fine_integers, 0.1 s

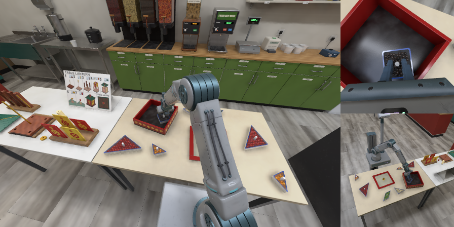R 622 317 930, 40 23 -89, 48 -88 -1, 20. Base. Camera 4 164 1566, 70 12 -71, 17 -99 0
62216,31659,92955,-28447,-7262,-6902,2041,0,0,0

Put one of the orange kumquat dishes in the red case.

61219,29791,96038,-28497,-7143,-6913,3441,-3,0,1
